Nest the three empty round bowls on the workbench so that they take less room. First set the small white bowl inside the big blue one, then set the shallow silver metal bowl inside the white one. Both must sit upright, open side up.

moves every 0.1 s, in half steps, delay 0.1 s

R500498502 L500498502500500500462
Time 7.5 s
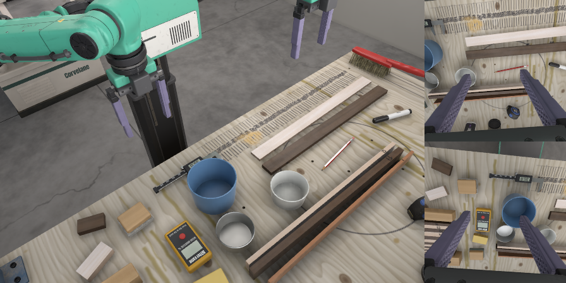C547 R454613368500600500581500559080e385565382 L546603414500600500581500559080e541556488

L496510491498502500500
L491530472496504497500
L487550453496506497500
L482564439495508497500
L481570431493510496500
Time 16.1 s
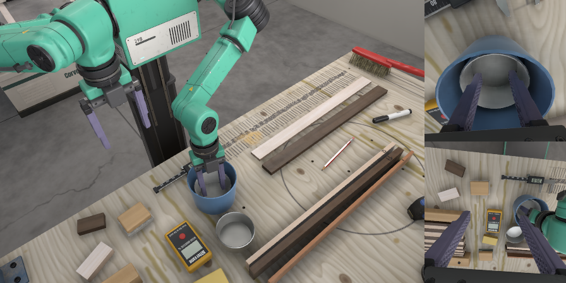C547 R444613361500600500581500559080e378569383 L484677368505599486594500534042e512586437

R504502503500500500462 L508410510e517450516
R519514496498498500500 L526412525e533448527
R542530486496498497500 L545424540e547450540
R562546478495498495500 L561440551e555458550
R573556472493496495500 L570452557500500500538e558466558
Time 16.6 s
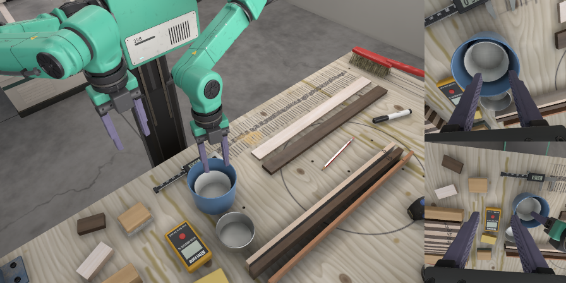C547 R448616359501600500580500560042e381568382 L489655372506599486594500534042e520571443

R577560471493496495500 L573462562e557472564
R575562470493496495500 L573470564502500500500e552480567
R573564470491496494500 L573474565e547484571
R573564470491496492500 L574480568
R573564470491496492500 L575486566
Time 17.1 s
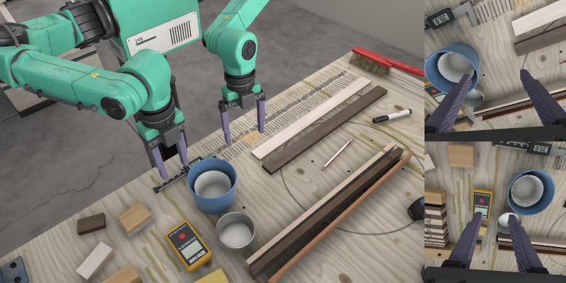C547 R468633350504600494578500563042e397570376 L509645388505599485594500534080e535564462

R573566472491496492500 L573490564
R571568471491496492500 L561496553
R567570471493496493500 L545502540
R560574473493496493500 L524504521e505500517
R554576476493496495500
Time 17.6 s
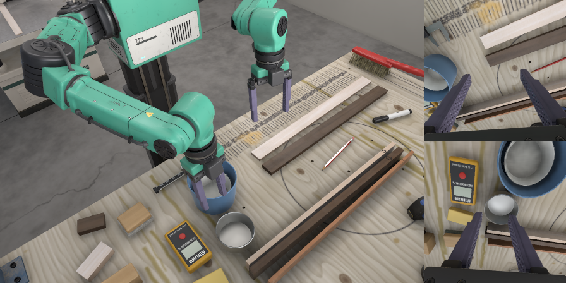C547 R486650343509599489576500565042e416578374 L525643401505599485594501534080e544565480

R536566483495498495500
R518550491497498495500
R507526497496498497500 L497498504
hold
hold
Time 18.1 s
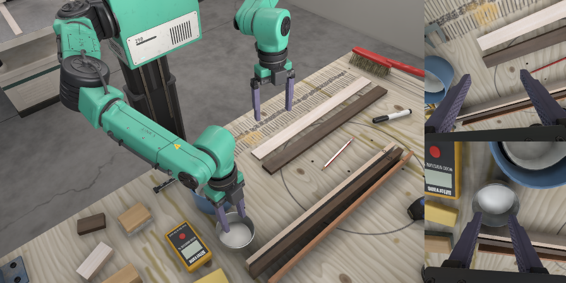C547 R497668338513598486574500567042e426588376 L527643403505599486594500534080e544564481

hold
R498498502
hold
hold
L498498500
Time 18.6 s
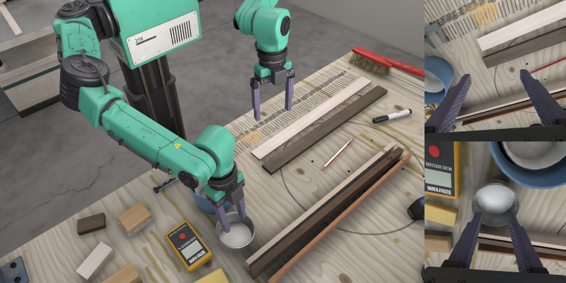C547 R497668338513598485574500568042e426588376 L527643403505599486594500534080e544564481

hold
hold
hold
R500524502
R500548502
R500554502 L500500502
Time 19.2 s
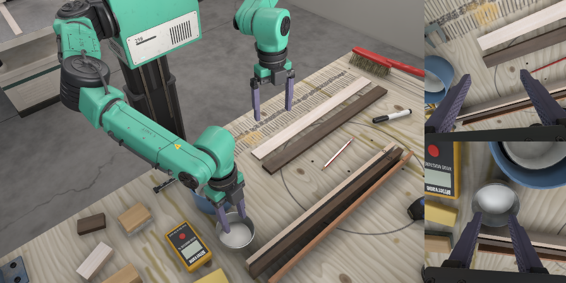C547 R497670338513598486574500568042e426589376 L527643403505599486594500534080e544564481

R500546502
R498532502
R497518504498500500524
R497508504
hold
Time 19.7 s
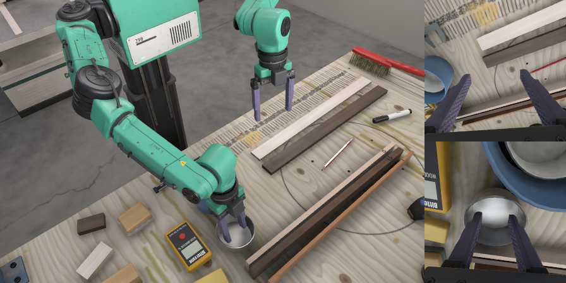C547 R497681338513598485574500567050e429596378 L527643403505599486594500534080e544564481

R498502502
hold
hold
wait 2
R498484502
R498462502
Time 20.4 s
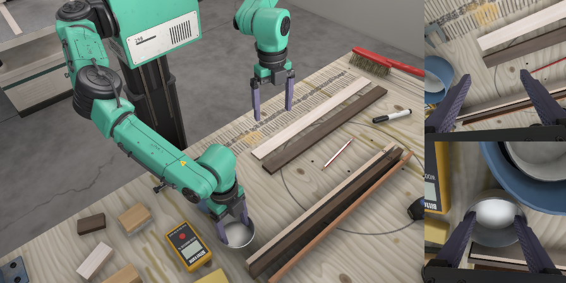C547 R497681338513598485574500567061e429596378 L527643403505599486594500534080e544564481

R497432504e489456492
R496412507
R493400515
R489400526
R481408543502500500500
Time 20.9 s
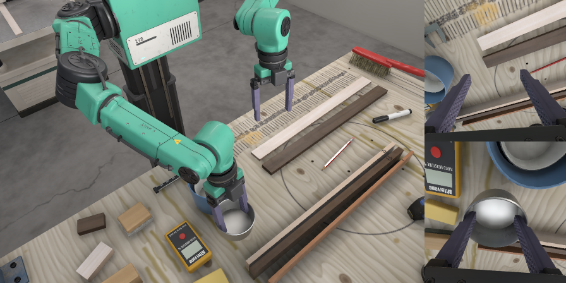C547 R497663339513598485574500567061e424584375 L527643403505599486594500534080e544564481

R474424560
R464454576
R460484588
R462512588e465484501
R466532579e482494500
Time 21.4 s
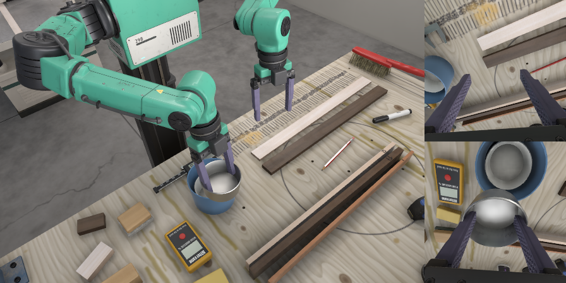C547 R489648356514598485574500568061e411573375 L527643403505599486594500534080e544565481

R476538556
R485534532
R493520515
hold
hold
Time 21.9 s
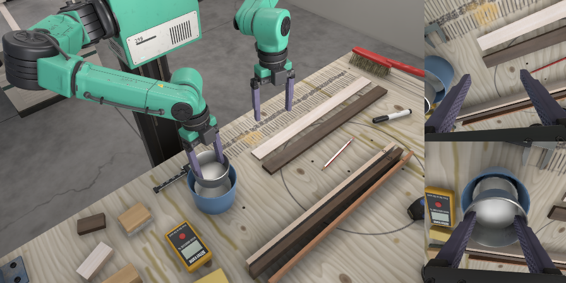C547 R484656368513598485574500567061e408573375 L527643403505599486594500534080e544564481

hold
R498518502
R496538499
R498546500
R498544500
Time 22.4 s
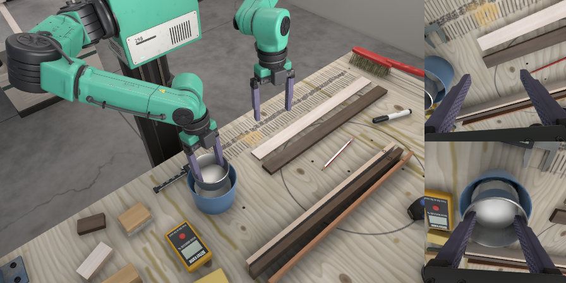C547 R484659369513598486574500567061e409575374 L527643403505599486594500534080e544564481

R498536502
R497526504
R499522504
R500522502
R500518502
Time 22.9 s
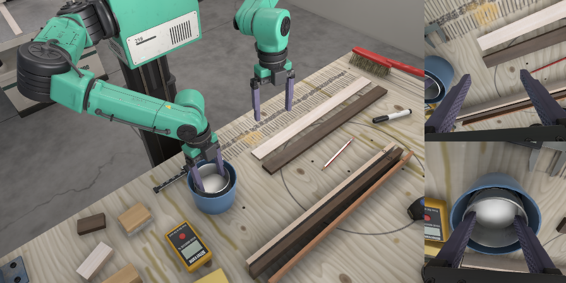C547 R484670368513598486574500567061e411579374 L527643403505599486594500534080e544564481

R498512502500500500490
R498506500500500500490
R498502502498500500490
R500500502498500500491
R500498502
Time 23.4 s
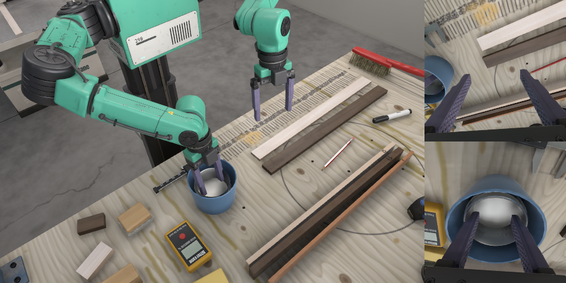C547 R484674368513598485574500568050e412580374 L527643403505599486594500534080e544564481

hold
hold
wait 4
R498498500
hold
hold
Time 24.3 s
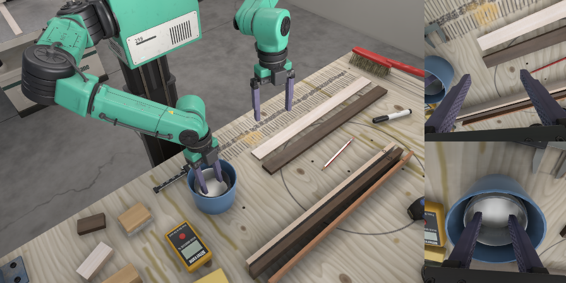C547 R484673368513598485574500568042e412580374 L527643403505599486594500534080e544564481

hold
R498468502
R497434504e485470503
R492408511e472456507
R482398519502500500538e464456509
R475394526
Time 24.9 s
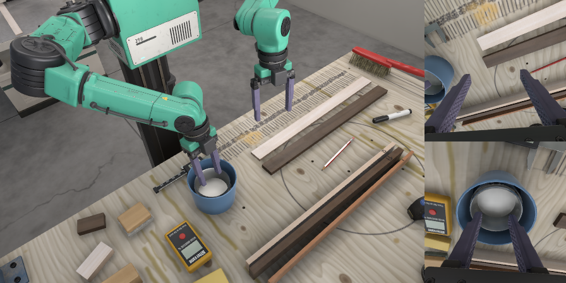C547 R483661369514598485574500567042e408574374 L527643403505599486594500534080e544565481

R470400529
R472416527
R480436520
R490464510
hold
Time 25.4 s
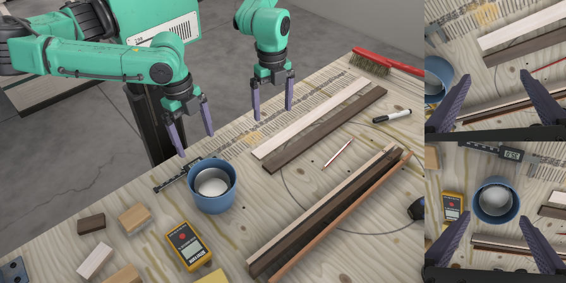C547 R476637375514598485574500567080e397566377 L527643403505599486594500534080e544565481

hold
hold
hold
hold
hold
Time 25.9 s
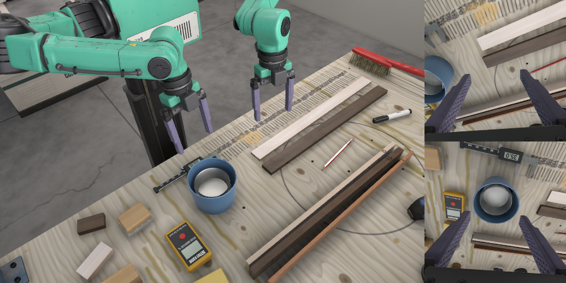C547 R476636375513598486574500567080e397566378 L527643403505599486594500534080e544565481

hold
hold
hold
hold
hold
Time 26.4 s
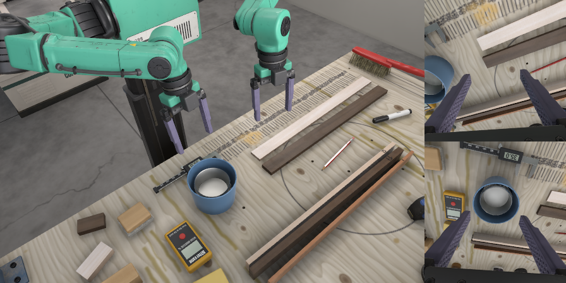C547 R476636375513598486574500567080e397566378 L527643403505599486594500534080e544565481

hold
hold
hold
hold
hold
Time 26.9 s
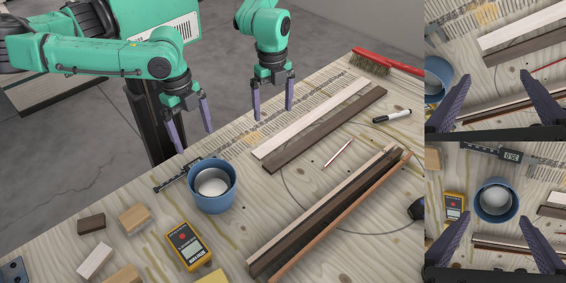C547 R476636375513598486574500567080e397566378 L527643403505599486594500534080e544565481

done
